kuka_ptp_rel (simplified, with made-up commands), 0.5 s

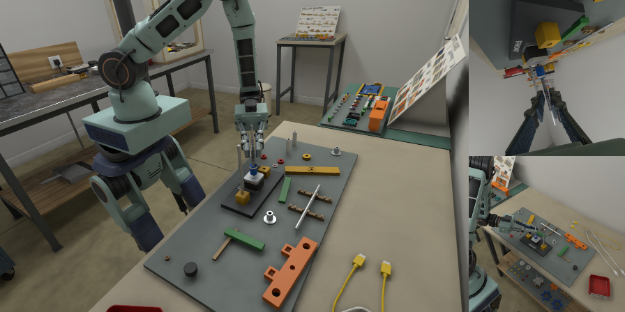R joints -26 52 18 124 -83 97 -3, 437 6 138, 49 -86 -12, 87 49 0, 14. Torso joints 399. Base. Camera 714 -480 475, -48 70 -53, 85 53 -7

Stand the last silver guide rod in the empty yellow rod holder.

PTP_REL {A1 -2.68, A2 -1.08, A3 2.10, A4 -0.75, A5 3.92, A6 1.99, A7 -0.80}
